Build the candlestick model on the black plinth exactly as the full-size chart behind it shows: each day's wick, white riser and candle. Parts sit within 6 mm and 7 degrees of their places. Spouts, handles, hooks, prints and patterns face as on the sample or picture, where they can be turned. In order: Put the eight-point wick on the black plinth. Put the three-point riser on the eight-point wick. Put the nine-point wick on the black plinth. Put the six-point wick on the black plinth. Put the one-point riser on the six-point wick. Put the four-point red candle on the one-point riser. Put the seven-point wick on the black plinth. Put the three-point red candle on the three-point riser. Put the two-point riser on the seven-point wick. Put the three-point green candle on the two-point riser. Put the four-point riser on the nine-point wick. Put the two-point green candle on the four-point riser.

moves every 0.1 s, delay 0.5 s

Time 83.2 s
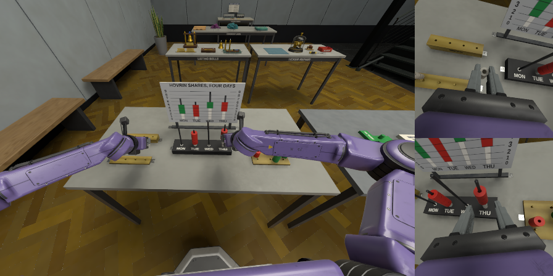C546 R526613355485566574598500519048e612564288 L432617357502568574600500497017e374567256 E496546

R572522491498505499500
R572524493498505499500
R572525495498505499500
R571525496498506500500
R569524497499505500500
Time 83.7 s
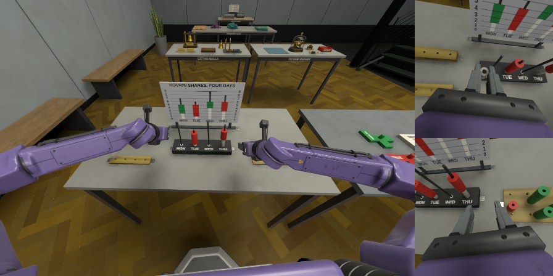C546 R548616347489568573599500514048e627569267 L454606360508568573599500488017e383561269 E496546

R560521497499505500500
R548517498
R531511498
hold
hold
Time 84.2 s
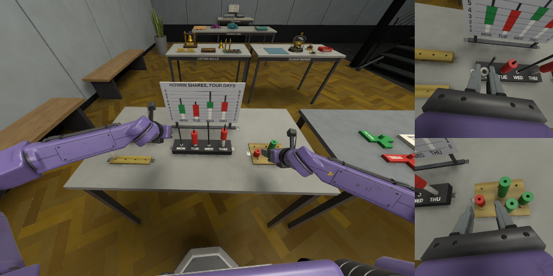C546 R575625345494569572600500507048e634576244 L456605360509568573599500488017e384561270 E496546

R502500500
hold
R500500500500501500500
hold
hold
